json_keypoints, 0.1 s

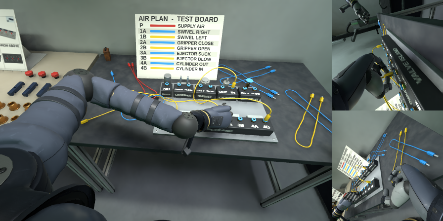R 580 -364 103, -14 98 -13, 92 8 -39, 13, tips 17 27 107, 18 67 107, 6 43 75, -10 40 66, -21 39 59. L 558 33 68, 87 18 -45, -20 98 1, 2, tips 15 -34 106, 18 -56 108, 6 -45 63, -10 -43 56, -22 -42 51. Base. Head 26 49. Camera 119 34 528, 59 29 -75, 44 -90 0
{"right": {"points": [597.1, -481.5, 118.4, 564.9, -365.0, 109.6, 595.0, -362.3, 96.6], "thumb": [17.1, 27.2, 106.8], "index": [17.6, 66.7, 107.4], "middle": [6.4, 43.5, 74.6], "ring": [-10.0, 40.0, 65.6], "little": [-21.3, 39.1, 59.3]}, "left": {"points": [453.6, 11.7, 123.0, 556.1, 43.9, 68.4, 560.4, 22.7, 68.3], "thumb": [14.8, -34.3, 106.5], "index": [18.5, -56.4, 107.9], "middle": [6.5, -45.4, 62.8], "ring": [-10.1, -43.4, 56.1], "little": [-21.9, -42.3, 50.5]}, "base": [0.0, 0.0, 0.000], "head": [0.452, 0.852]}

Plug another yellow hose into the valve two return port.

{"right": {"points": [597.9, -481.3, 118.1, 565.7, -364.8, 109.3, 595.7, -362.1, 96.3], "thumb": [17.1, 27.0, 106.9], "middle": [6.4, 43.5, 74.7], "ring": [-10.0, 40.1, 65.9], "little": [-20.6, 39.4, 60.0]}, "left": {"points": [453.9, 13.3, 114.7, 555.4, 44.7, 58.1, 559.4, 25.1, 57.8], "thumb": [19.4, -52.0, 96.6], "index": [22.5, -39.2, 95.8], "middle": [6.5, -45.4, 63.0], "ring": [-10.6, -43.1, 55.7], "little": [-21.5, -42.3, 50.5]}}
